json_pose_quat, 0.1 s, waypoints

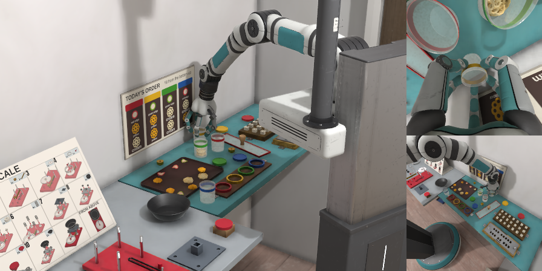R 791 27 59, 19 8 -98, 90 39 21, 49, tips 0 -33 147, 31 -10 147, 19 26 148, -19 27 147, -31 -10 147. Base. Camera -1065 1154 971, 78 -48 -40, -53 -85 -1
{"arm": {"position": [0.791, 0.027, 0.059], "rotation": [0.058, 0.544, 0.832, 0.089], "gripper": 0.049, "thumb": [0.000, -0.033, 0.147], "index": [0.031, -0.010, 0.147], "middle": [0.019, 0.026, 0.148], "ring": [-0.019, 0.027, 0.147], "little": [-0.031, -0.010, 0.147]}, "base": [0.000, 0.000, 0.000]}

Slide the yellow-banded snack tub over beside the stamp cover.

{"arm": {"position": [0.791, 0.026, 0.059], "rotation": [0.059, 0.544, 0.833, 0.085], "gripper": 0.033, "thumb": [0.000, -0.030, 0.146], "index": [0.025, -0.008, 0.145], "middle": [0.014, 0.020, 0.144], "ring": [-0.015, 0.022, 0.144], "little": [-0.028, -0.009, 0.146]}}
